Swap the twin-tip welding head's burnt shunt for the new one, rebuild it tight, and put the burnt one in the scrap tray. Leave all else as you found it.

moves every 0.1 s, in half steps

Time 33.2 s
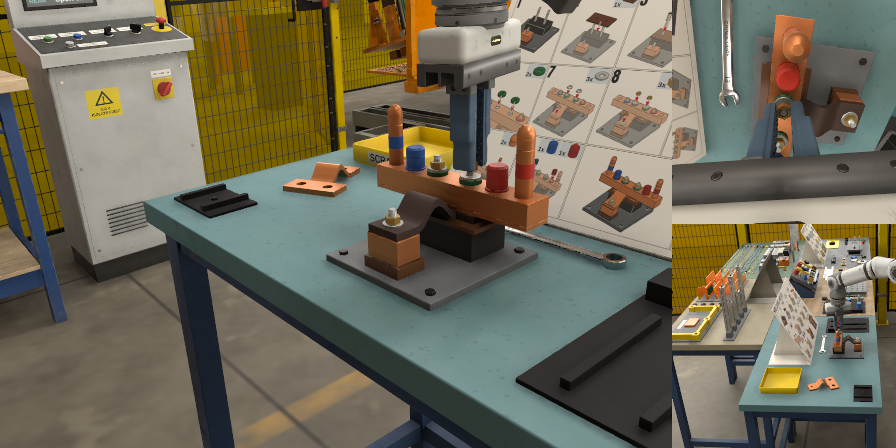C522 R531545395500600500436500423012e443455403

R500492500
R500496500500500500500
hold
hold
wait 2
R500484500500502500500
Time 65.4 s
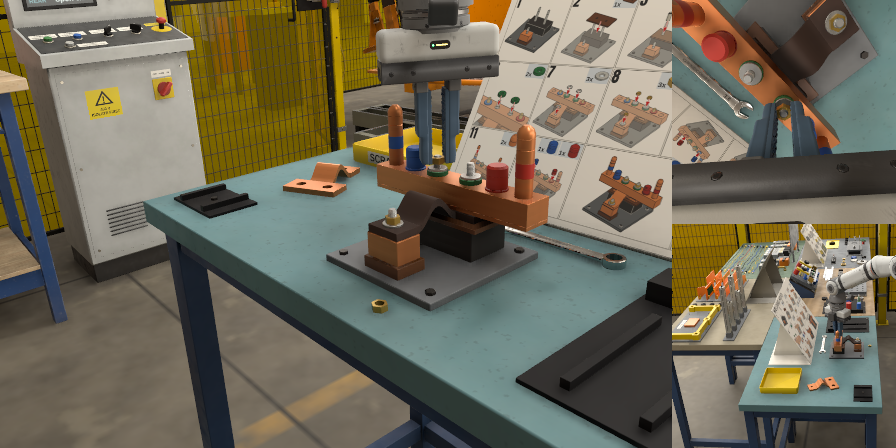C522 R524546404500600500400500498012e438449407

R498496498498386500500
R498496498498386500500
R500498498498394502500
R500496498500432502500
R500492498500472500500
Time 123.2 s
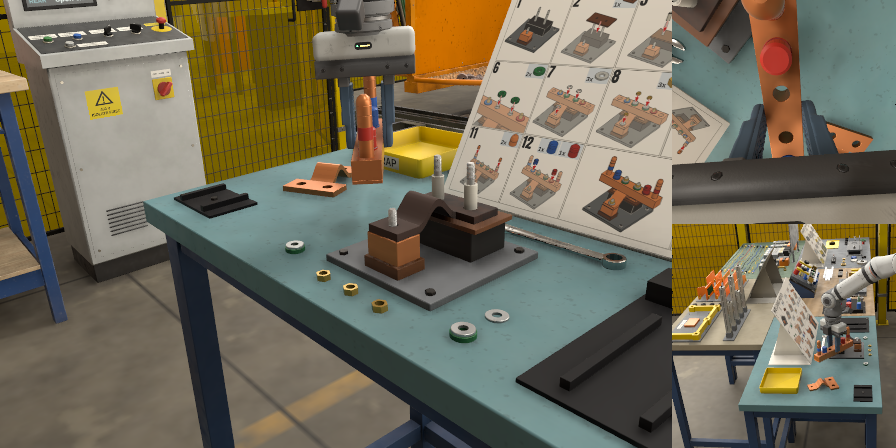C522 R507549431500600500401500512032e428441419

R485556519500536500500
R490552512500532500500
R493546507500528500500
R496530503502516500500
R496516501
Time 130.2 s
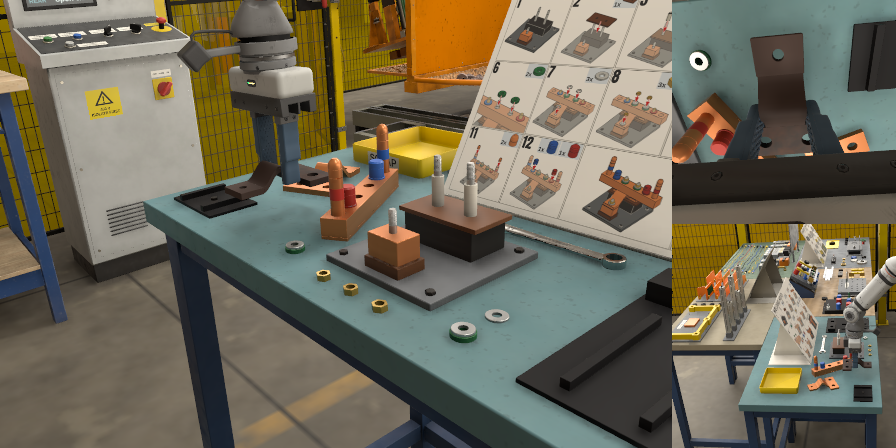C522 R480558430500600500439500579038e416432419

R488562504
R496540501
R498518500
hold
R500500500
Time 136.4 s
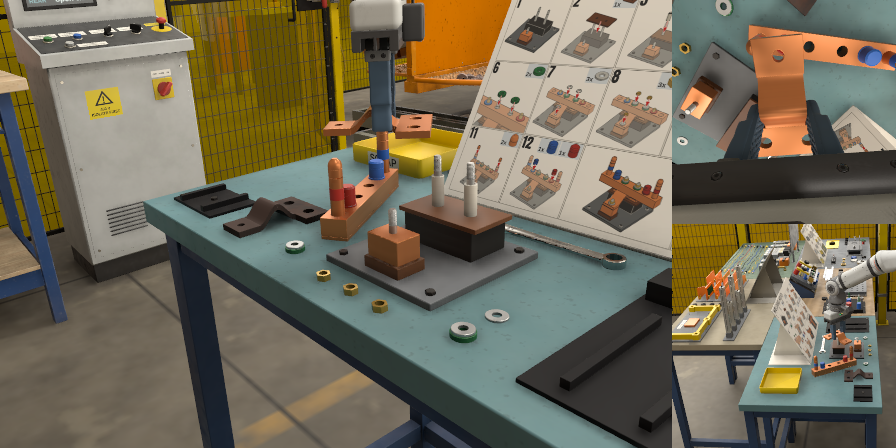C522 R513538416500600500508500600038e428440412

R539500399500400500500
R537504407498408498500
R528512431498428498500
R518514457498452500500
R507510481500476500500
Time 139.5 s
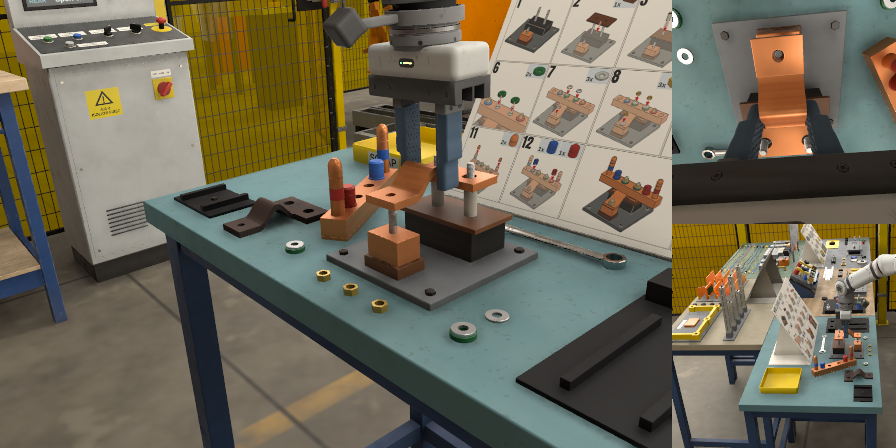C522 R521548395501600500439500579038e437448403

R504500501
R504500501
hold
R502494500
R504494499
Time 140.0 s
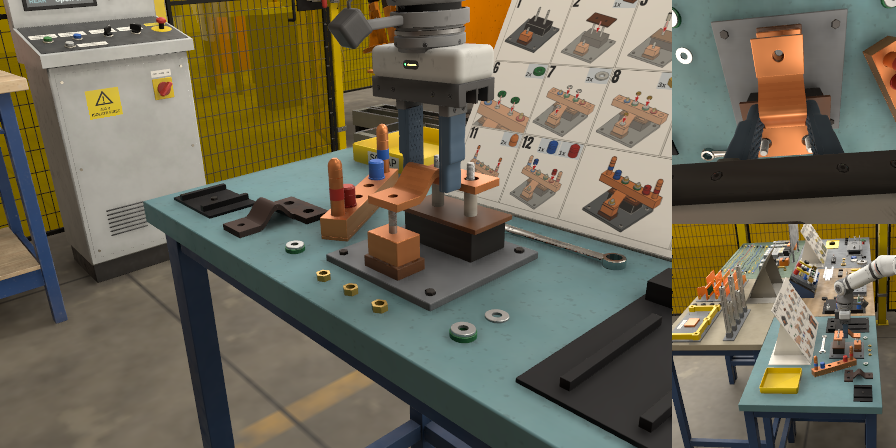C522 R521549395500600500439499579038e438449403

hold
hold
R500506500
R498516500
R498514500
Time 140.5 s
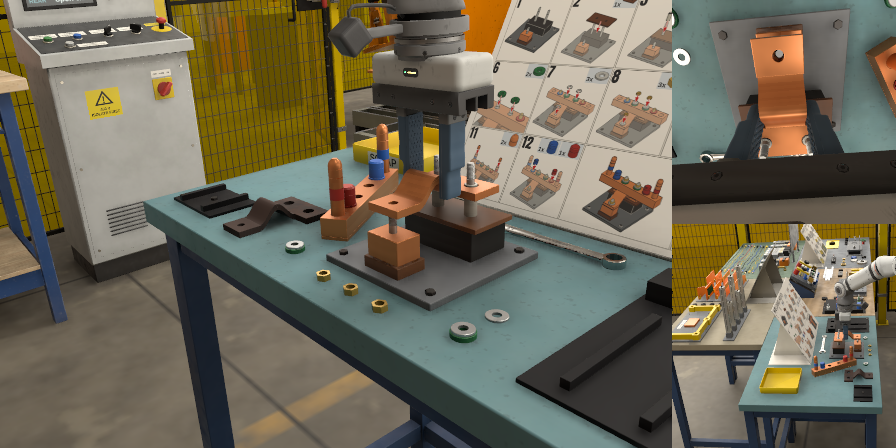C522 R521550395500600500439500579038e438450403

hold
hold
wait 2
R500506500
R500518500
R500526500
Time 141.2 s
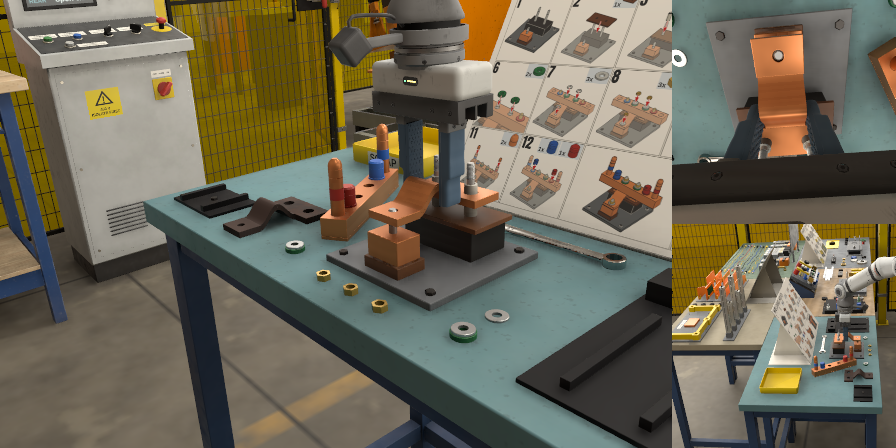C522 R521553395500600500439500579038e439451403

R498522500
R498514500
hold
hold
R500504500498500500512
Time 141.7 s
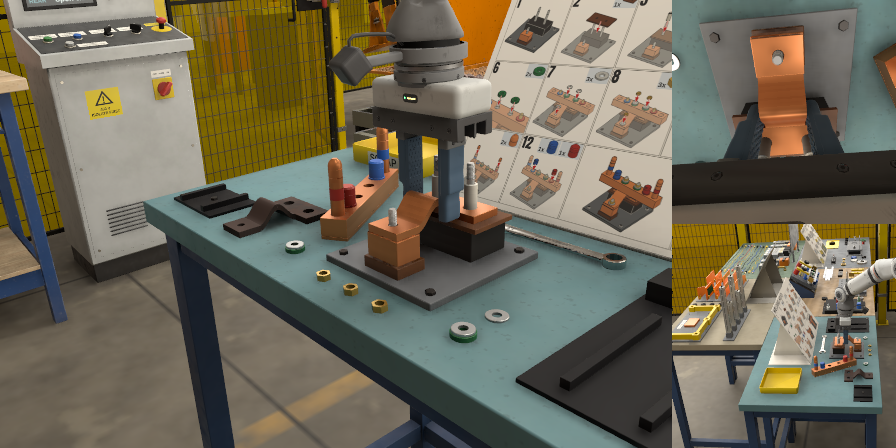C522 R521556395500600501439500579038e440452403

hold
R500502500
hold
R500496500
R500484500
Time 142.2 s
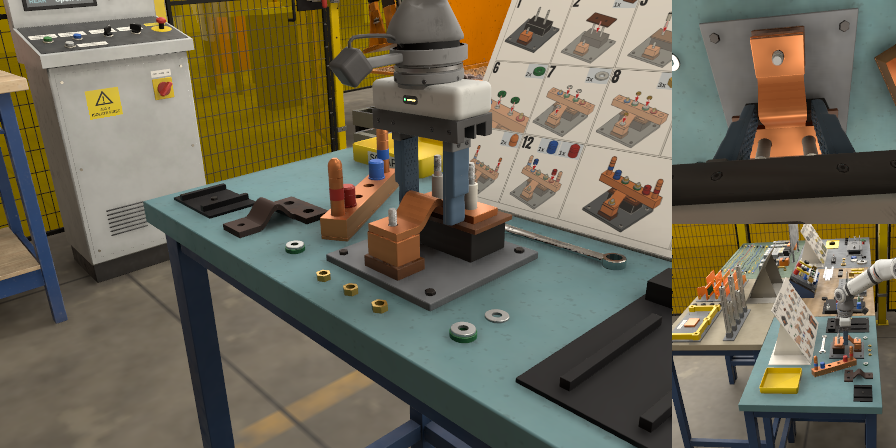C522 R521557395500600500439500579050e440452403

R500468500500498500500
R495454505500494500500
R488450512500490500497
R473450532500482500500
R458452555500474500500
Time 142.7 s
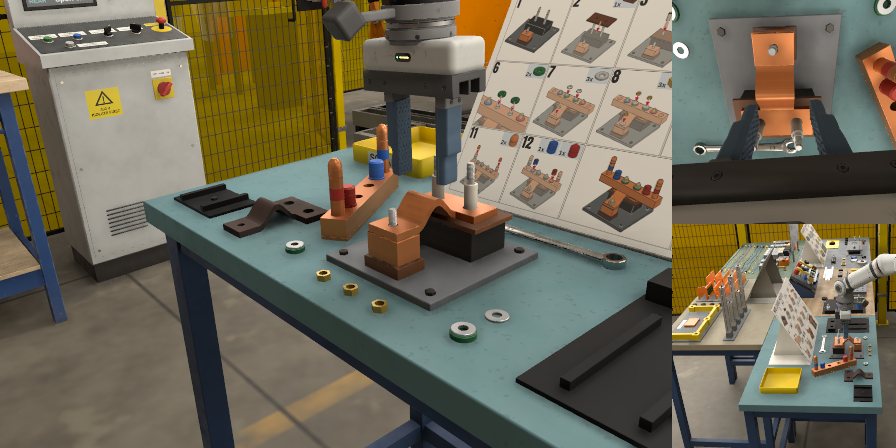C522 R519546398500600500433500574047e435446405

R449462575500470500500
R450474586500468500500
R459488593500468502500
R468496598500468502500
R478506594500470502500
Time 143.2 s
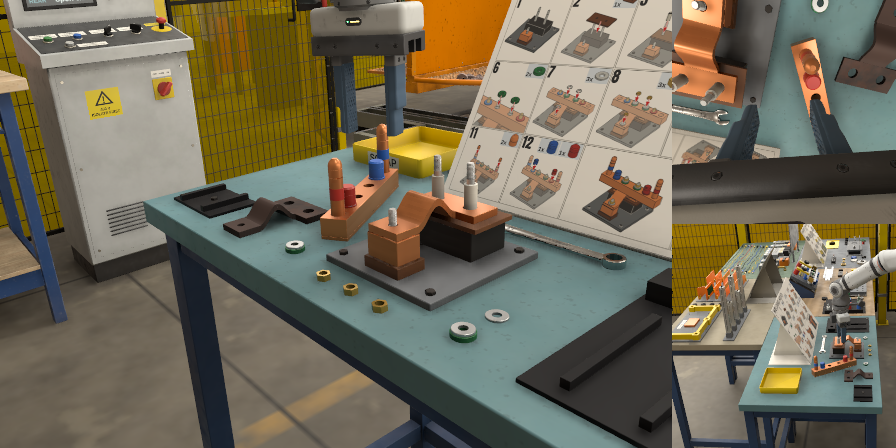C522 R508540417500600500417501555047e425438414

R485514587500472500500
R491520564502478500500
R496522541502486500500
R500516516500492500500
R501506506
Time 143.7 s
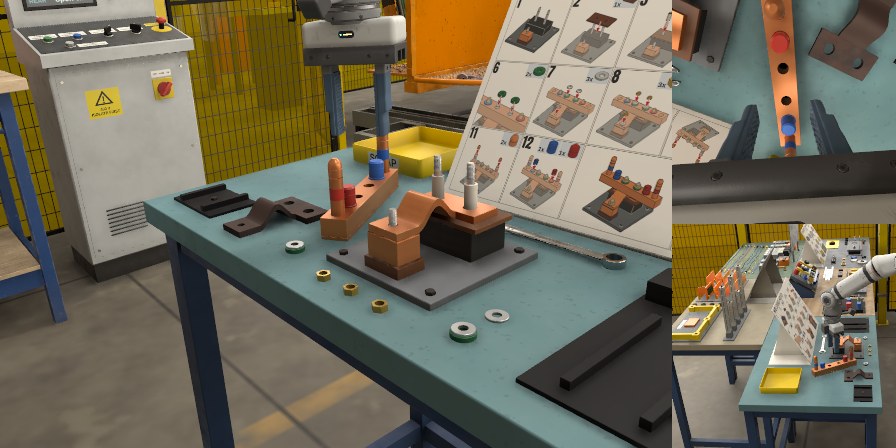C522 R505544434500600500408500538047e426439421

hold
hold
hold
hold
R498536500
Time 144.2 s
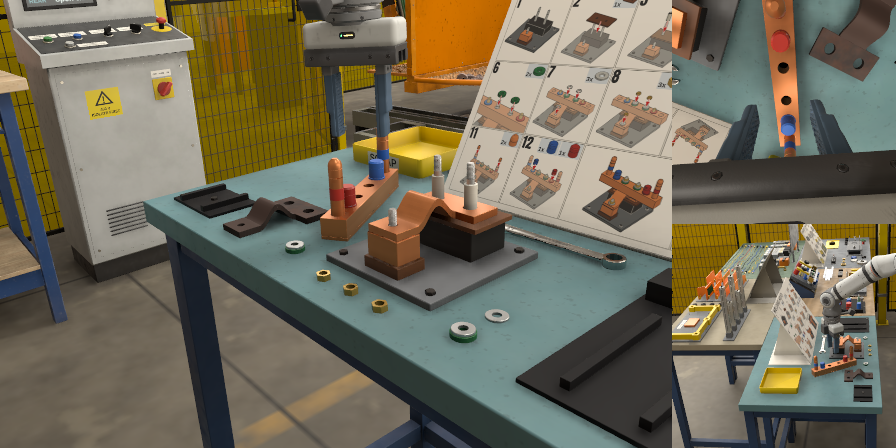C522 R505545434501600500407501537047e426439421

R498572500502500500495
R500592500
R500582500
R498560500500500500500
R500536500
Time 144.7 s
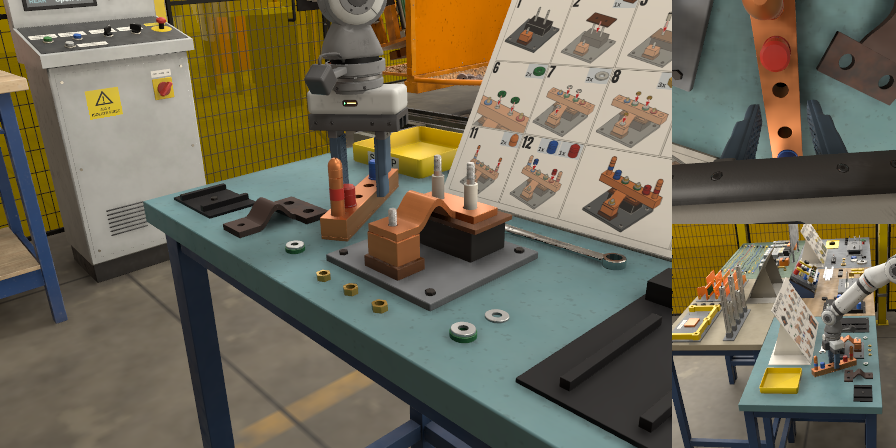C522 R505564434500600500407500537042e434446422

R500514500
hold
R500500500
R500500500500500500460
R500500500500500500460
R500498500500500500460
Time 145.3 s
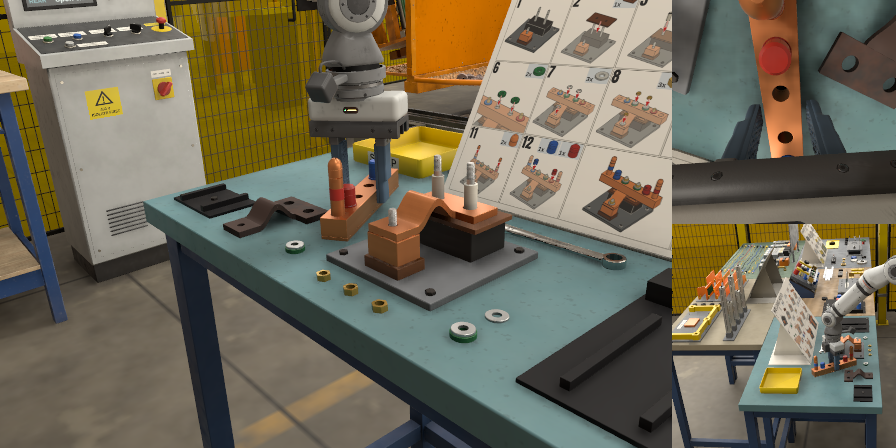C522 R505565434500600500407500537036e435447422

R500498500500500500464
hold
hold
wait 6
R500484500500498500500
R500468498500494500500
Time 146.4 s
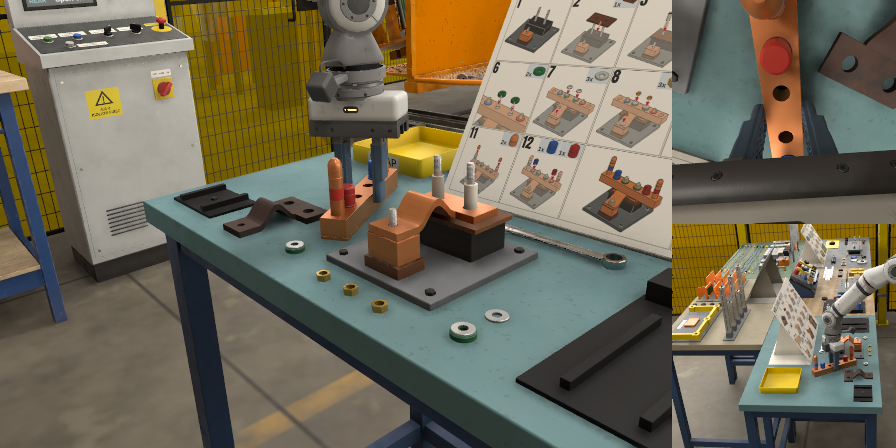C522 R505565434500600500407500537032e434446422

R501442494500482500500
R502422488500470498500
R505408479500464498500
R506414471500462500500
R510424460500462500500
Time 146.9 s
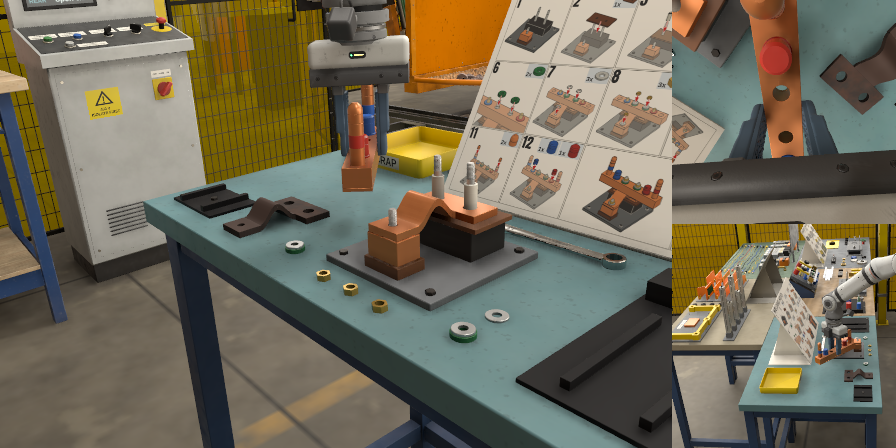C522 R506548429499600500400499508032e428440419

R515436453500464498500
R520444446500464498500
R524450444500462500500
R529458441498462500500
R533464440498464498500
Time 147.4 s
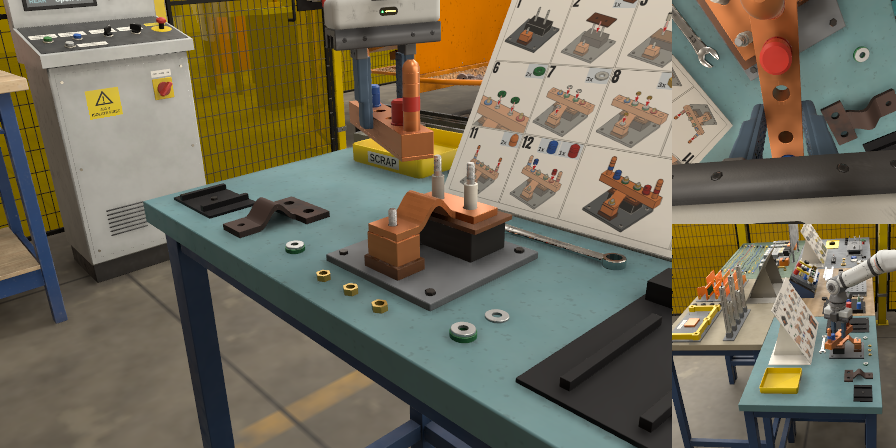C522 R513538415500600500403500474032e428440413

R538472442500464498500
R542478443500464500500
R548486446500464500500
R551492452498464498500
R541502463500470498500
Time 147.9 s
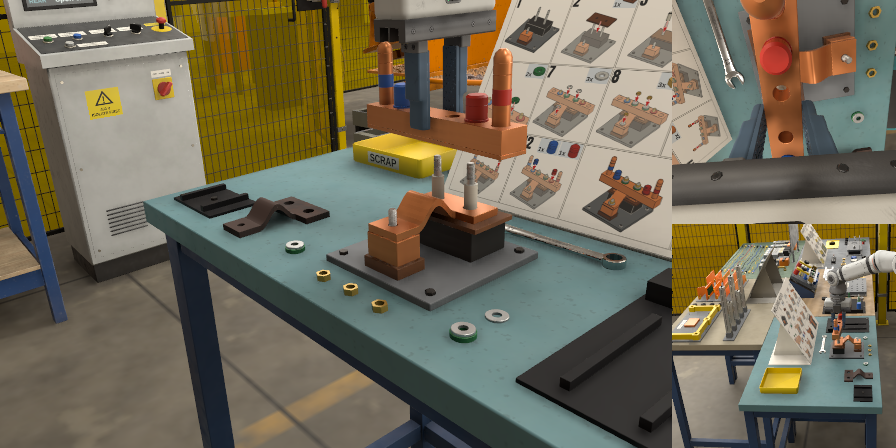C522 R525536402500600500417500444032e435447407

R527510476500478500500
R511506490
R502496498
R496488501500500498500
hold
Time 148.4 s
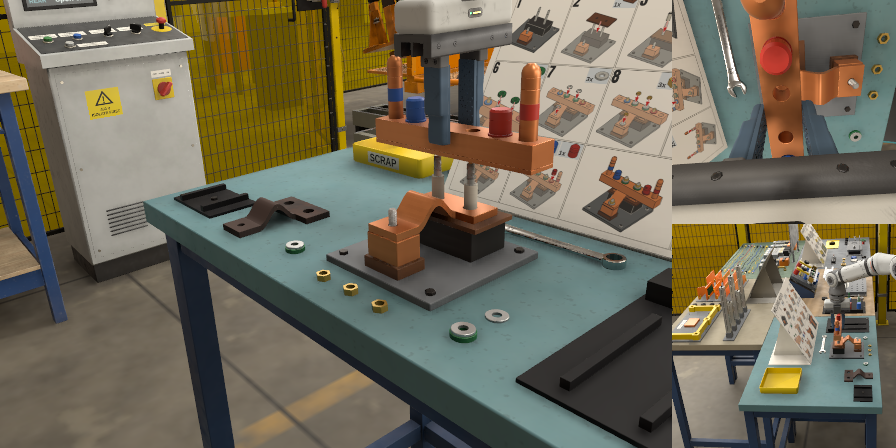C522 R528539400500600500421500438032e439450405

R498488500
hold
hold
R496486501
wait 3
R496498501
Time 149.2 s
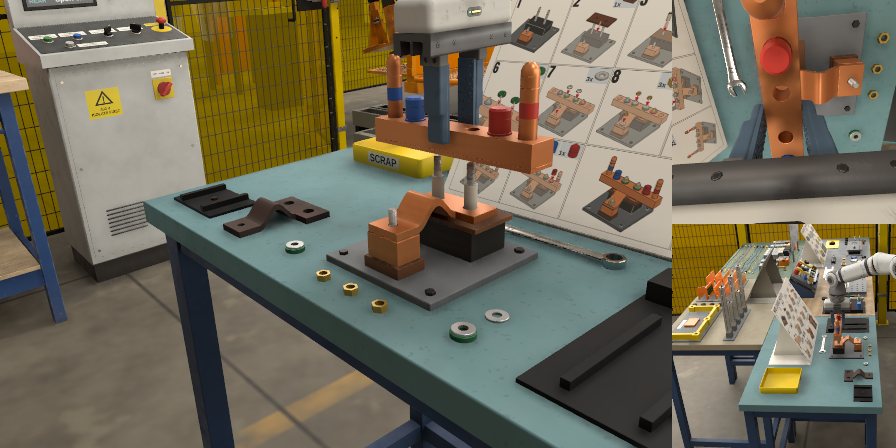C522 R527539400500600500421500438032e439450405

R496508501
R496516501
R498514500
R498514500
R496510501
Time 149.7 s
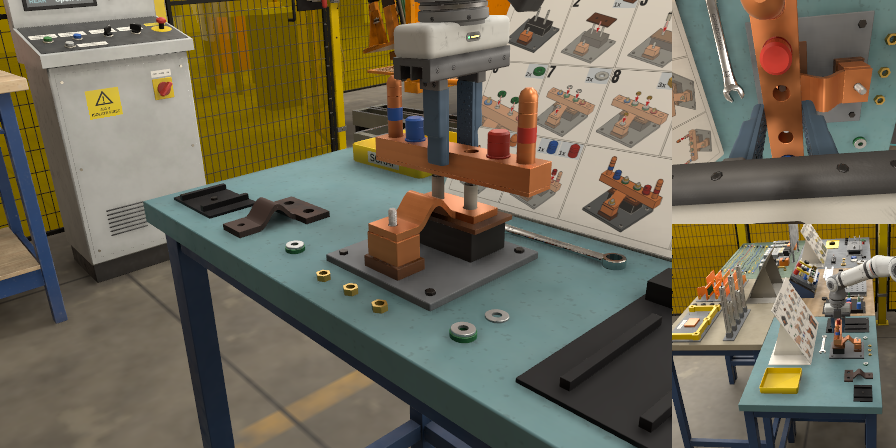C522 R527545400500600500421500438032e440452405

R496502501
hold
hold
R498496498
R498502498
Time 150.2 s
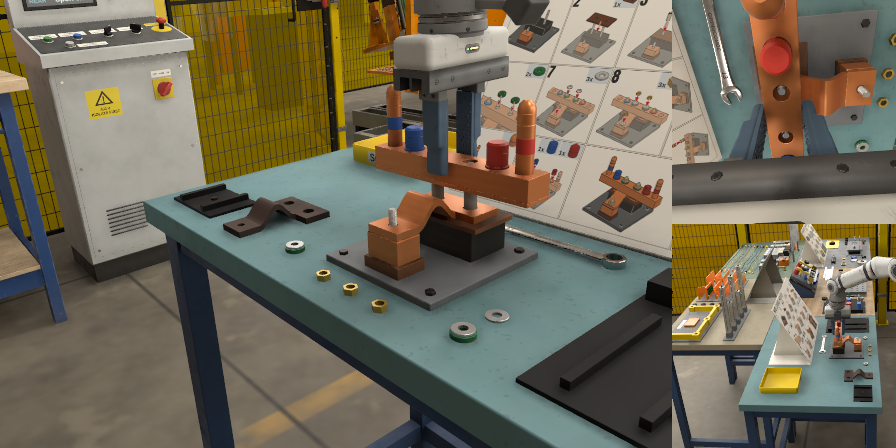C522 R527547400500600500421500438032e441452405

R498508500
R498506500
R498506500
R498504500
R498500500
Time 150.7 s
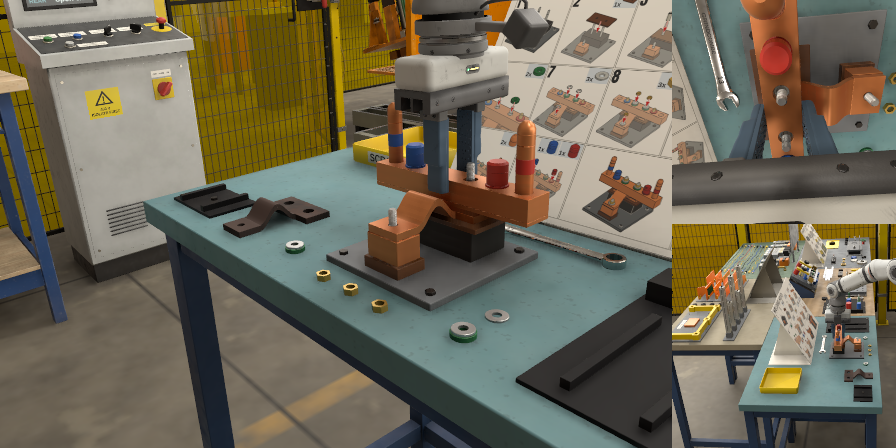C522 R527552400500600500421500438032e442454405

hold
hold
R496498499500500498510
hold
R498500498498500500500
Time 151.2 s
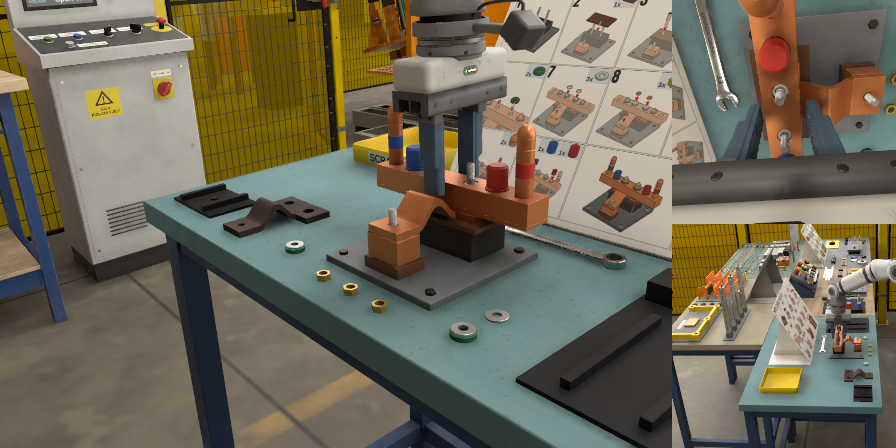C522 R527551400501600501421501438042e442454405

hold
R498502502
R498484500
R498468498
R498454488
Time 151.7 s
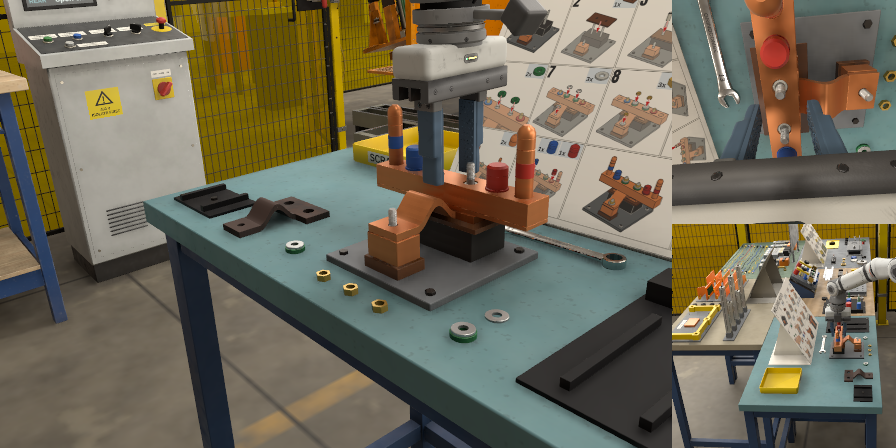C522 R527548400500600500421500438042e442453405

R496446476500500500489
R494446446
R490458421
R487480401
R486498397
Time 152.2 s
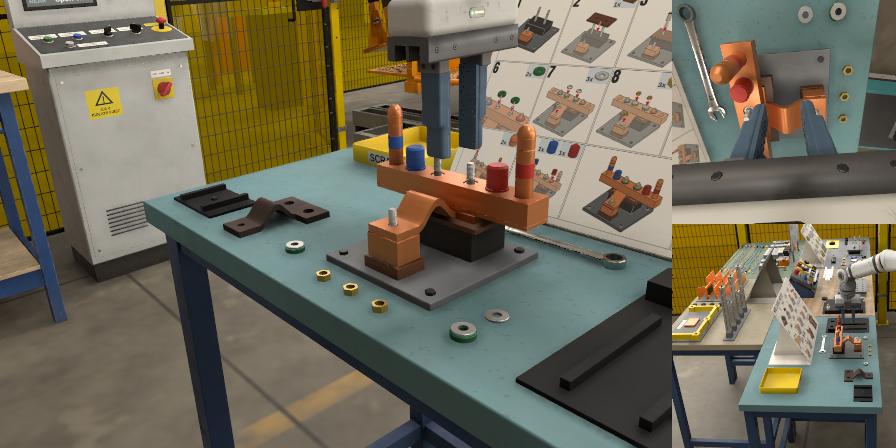C522 R525538382500600500421500438031e438450399

R487520401
R488538405
R489556417
R491570429
R494580448
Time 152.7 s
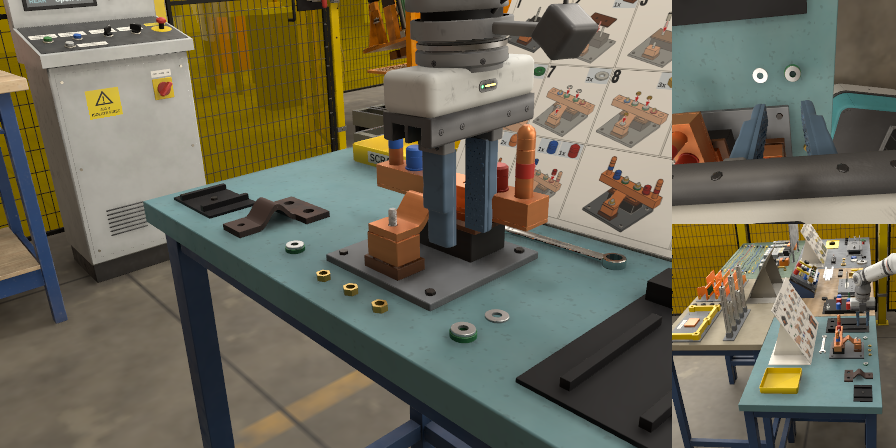C522 R522551361500600500421500438031e440455387

R495582466
R498568484
R499548494
R500524500
hold
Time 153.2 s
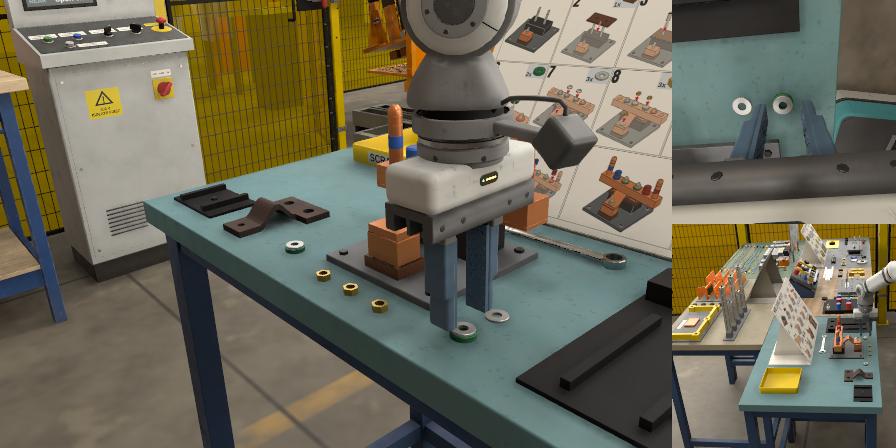C522 R522564358500600500421500438031e444461384

hold
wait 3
R500500500
R502502498
hold
hold
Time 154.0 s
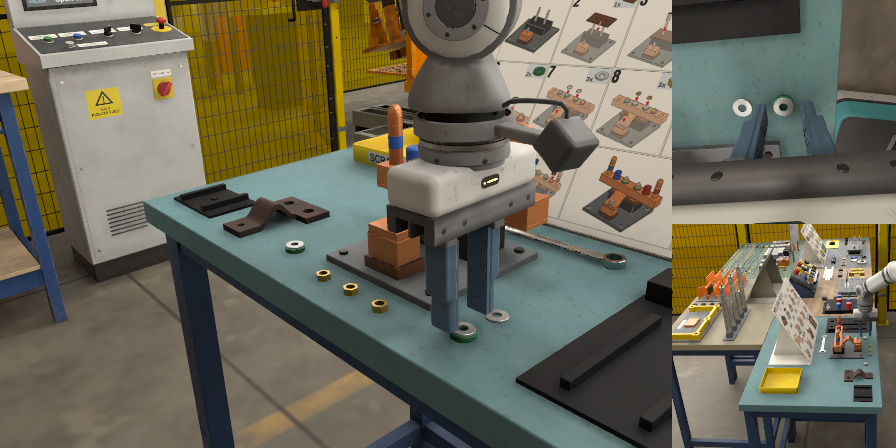C522 R522565358500600500421500438031e444462384

R500498500
hold
R500504500
R500512500
R500518502
R500520502
R500518500
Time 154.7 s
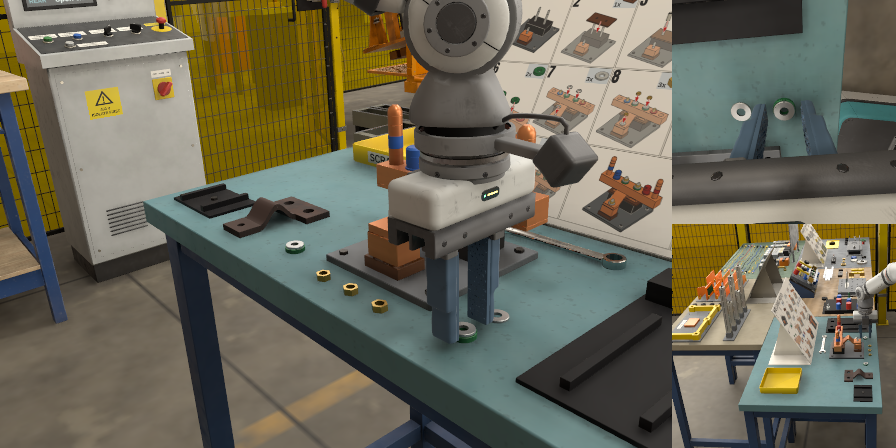C522 R522567358500600500421500438031e445463384

hold
hold
hold
R500500500500500500469
hold
hold
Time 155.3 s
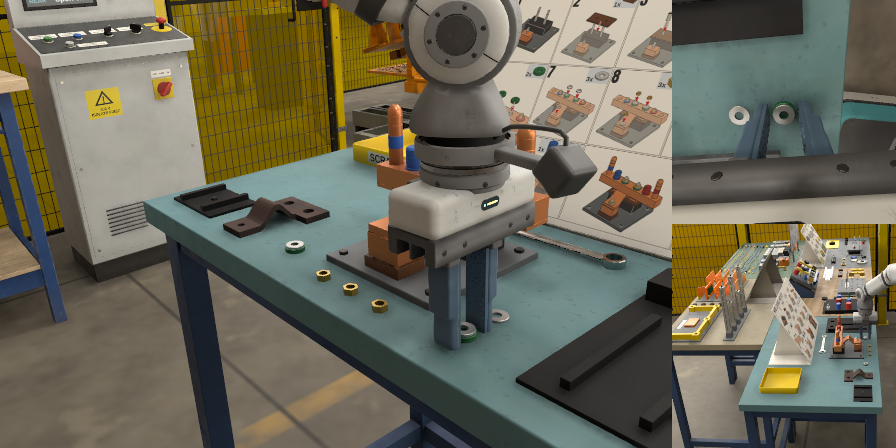C522 R522569358500600500421500438022e445464383

hold
hold
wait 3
R500478502
R499454506
R501426518
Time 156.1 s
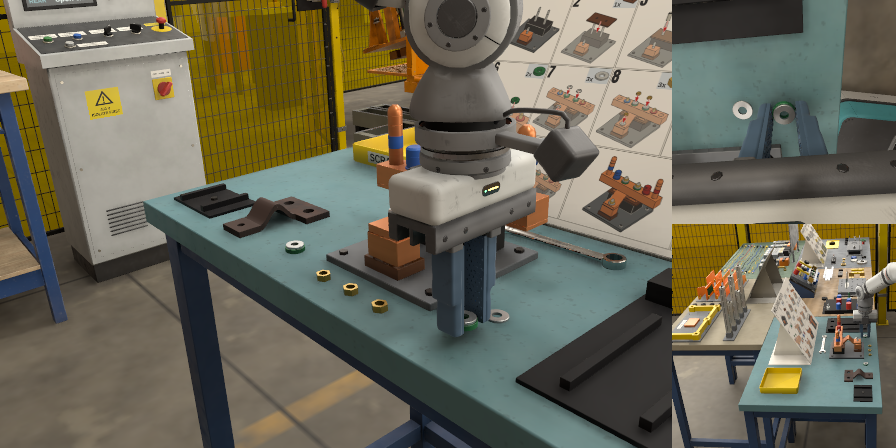C522 R522565358500600500421500438021e444462384

R501414534
R502414554
R503424572
R503438589
R504452596
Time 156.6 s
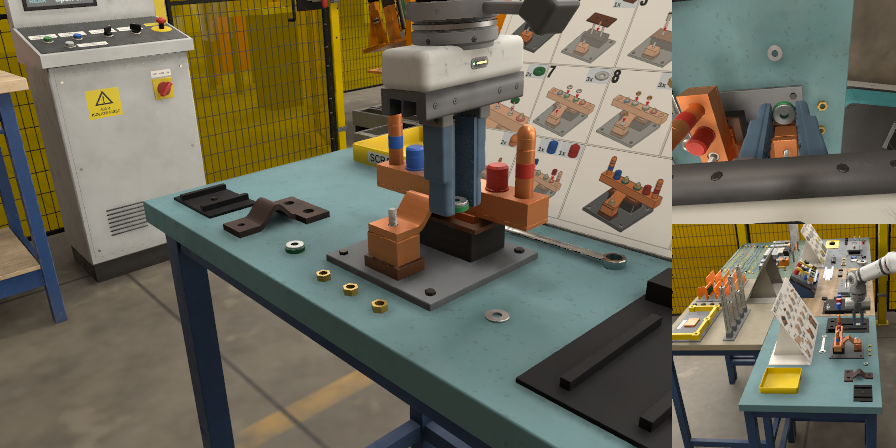C522 R523545373500600500421500438021e438452393

R503466603
R504476605
R503490603
R504502594
R504514568
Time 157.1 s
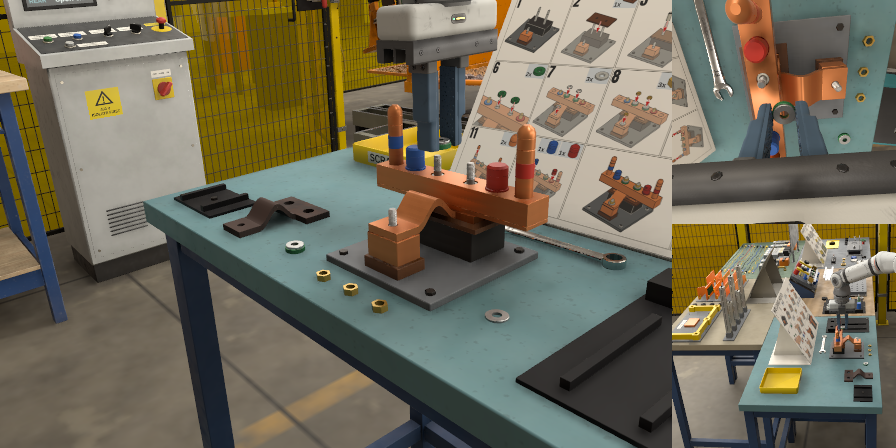C522 R524540399500600499421500438021e437448405

R502520540
R500516516
hold
hold
hold
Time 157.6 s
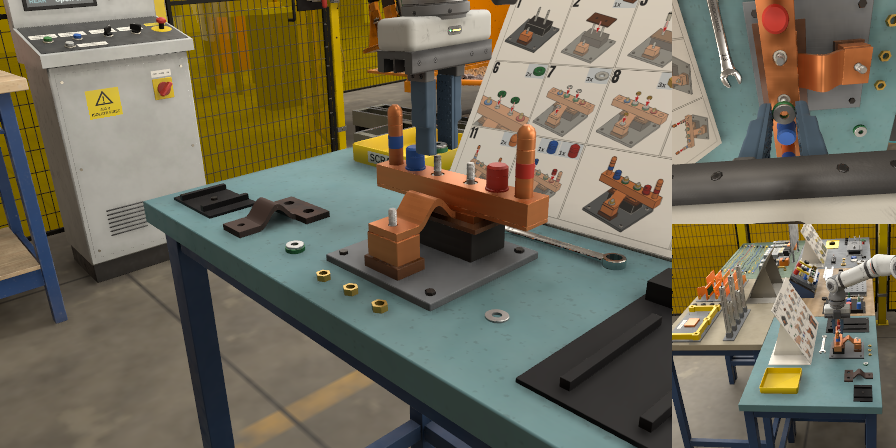C522 R524543404500600500421500438021e438449408

R500510498
R500518498
R500516500
hold
hold
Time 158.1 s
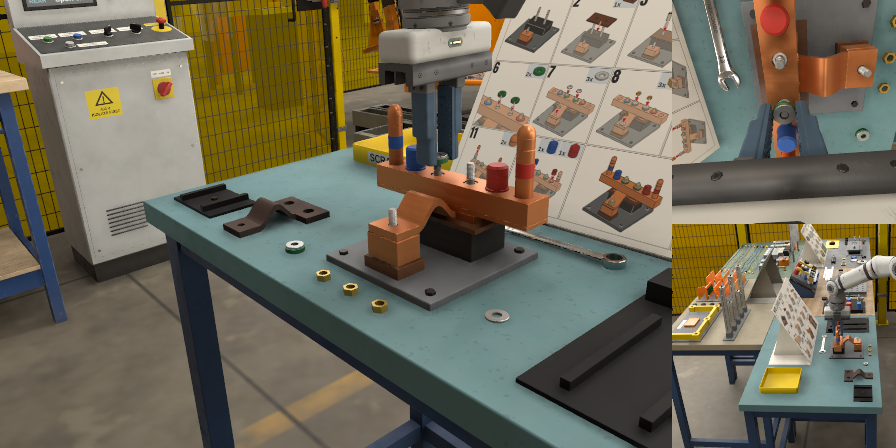C522 R524545404500600500421500438021e439450407

hold
R500506498
R500514498
R500518498
R500516500
hold
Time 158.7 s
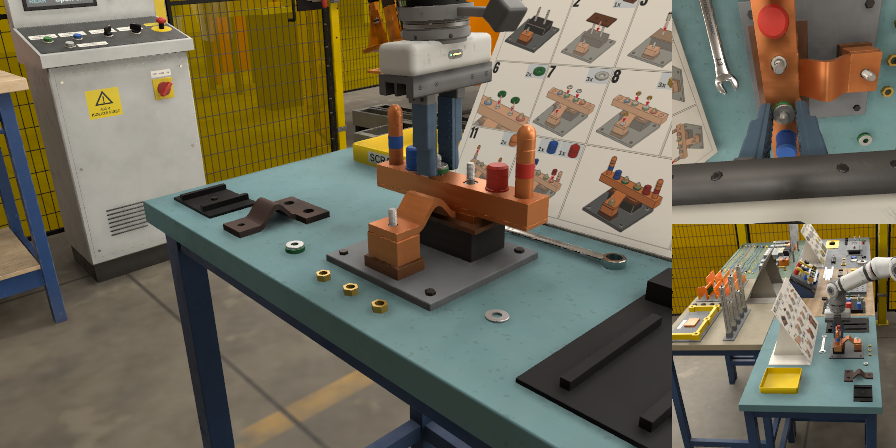C522 R524549404500600500421500438021e439451407

R500504500
hold
hold
R500500500500500500510
R500500500500500500508
hold
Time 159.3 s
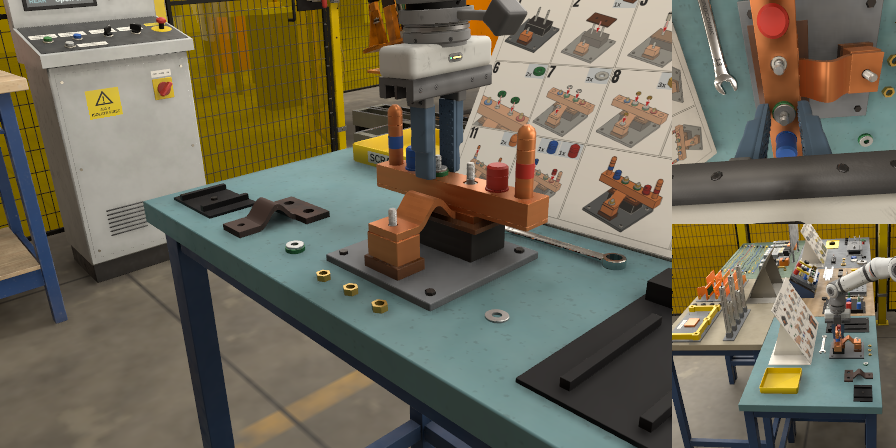C522 R524549404500600500421500438029e440451407

hold
R500492500
R500476500
R491464497
R474460492
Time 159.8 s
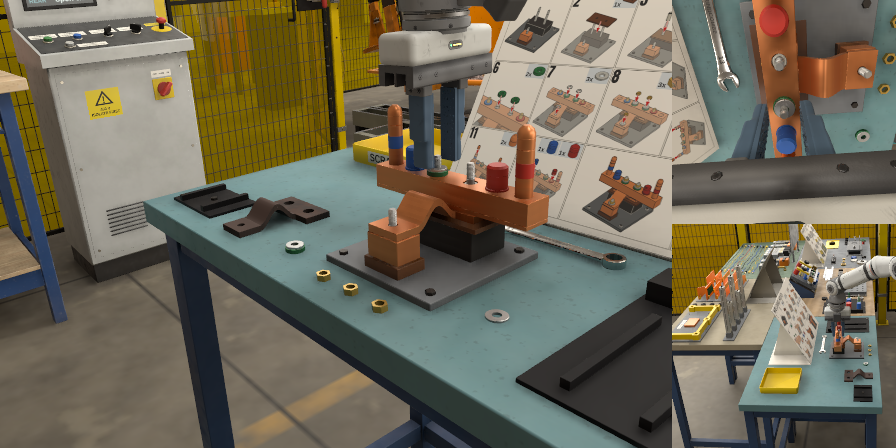C522 R524546404500600500421500438029e438449407

R449470485500500500503
R421484484
R401502487
R392518496
R398534507
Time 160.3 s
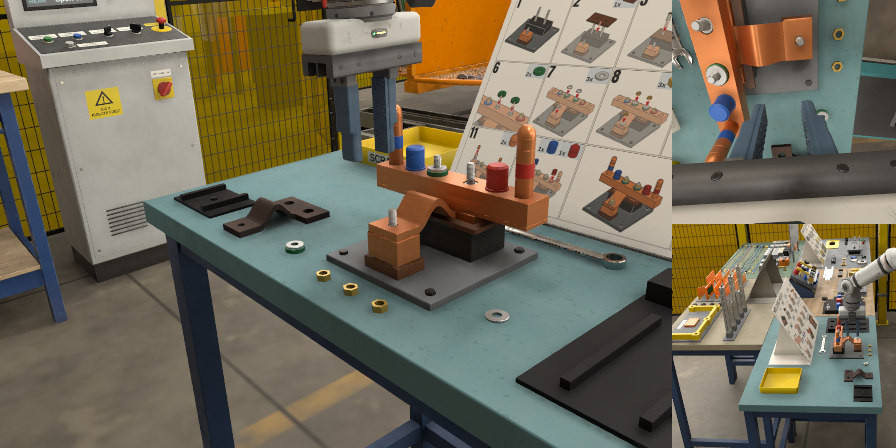C522 R506542401500600500421500438032e423437406

R405550516
R422564520
R442576519
R466576513
R485562506
